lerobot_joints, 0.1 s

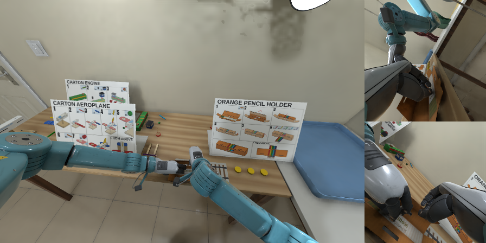R joints 28 13 -54 116 -18 -84 52, 465 -30 61, 26 2 -97, 96 6 26, 5, tips 15 39 123, 21 64 124, 4 55 125. L joints 81 38 -121 97 45 18 -2, 433 26 20, 30 -49 -82, 10 87 -48, 2, tips 15 -39 124, 21 -56 125, 4 -56 125. Torso joints 286. Base. Head 3 41. Camera 160 4 569, 75 4 -66, 5 -100 0
{"right_j1.pos": 27.6, "right_j2.pos": 12.8, "right_j3.pos": -54.5, "right_j4.pos": 115.8, "right_j5.pos": -17.7, "right_j6.pos": -84.1, "right_j7.pos": 52.2, "right_grip.pos": 5, "right_thumb_x.pos": 14.9, "right_thumb_y.pos": 39.4, "right_thumb_z.pos": 123.3, "right_index_x.pos": 20.8, "right_index_y.pos": 64.1, "right_index_z.pos": 123.6, "right_middle_x.pos": 4.3, "right_middle_y.pos": 55.1, "right_middle_z.pos": 125.4, "left_j1.pos": 80.7, "left_j2.pos": 37.9, "left_j3.pos": -121.1, "left_j4.pos": 97.5, "left_j5.pos": 44.7, "left_j6.pos": 17.5, "left_j7.pos": -1.7, "left_grip.pos": 2, "left_thumb_x.pos": 15.2, "left_thumb_y.pos": -38.6, "left_thumb_z.pos": 123.6, "left_index_x.pos": 20.9, "left_index_y.pos": -55.6, "left_index_z.pos": 125.5, "left_middle_x.pos": 4.2, "left_middle_y.pos": -55.6, "left_middle_z.pos": 125.0, "t1.pos": 286.3, "forward.pos": 0.0, "left.pos": 0.0, "turn_left.pos": 0.0, "pan.pos": 2.8, "tilt.pos": 41.2}

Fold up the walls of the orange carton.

{"right_j1.pos": 27.4, "right_j2.pos": 13.0, "right_j3.pos": -54.8, "right_j4.pos": 117.3, "right_j5.pos": -15.9, "right_j6.pos": -86.9, "right_j7.pos": 52.0, "right_grip.pos": 13, "right_thumb_x.pos": 15.0, "right_thumb_y.pos": 32.9, "right_thumb_z.pos": 123.8, "right_index_x.pos": 20.8, "right_index_y.pos": 69.7, "right_index_z.pos": 124.1, "right_middle_x.pos": 4.3, "right_middle_y.pos": 60.6, "right_middle_z.pos": 124.8, "left_j1.pos": 80.4, "left_j2.pos": 37.7, "left_j3.pos": -121.4, "left_j4.pos": 96.9, "left_j5.pos": 44.6, "left_j6.pos": 17.6, "left_j7.pos": -1.6, "left_grip.pos": 15, "left_thumb_x.pos": 16.2, "left_thumb_y.pos": -26.3, "left_thumb_z.pos": 126.1, "left_index_x.pos": 20.8, "left_index_y.pos": -55.1, "left_index_z.pos": 124.7, "left_middle_x.pos": 3.4, "left_middle_y.pos": -55.5, "left_middle_z.pos": 125.4, "t1.pos": 285.9, "forward.pos": -0.1, "left.pos": 0.0, "turn_left.pos": 0.0, "pan.pos": 2.9, "tilt.pos": 41.2}
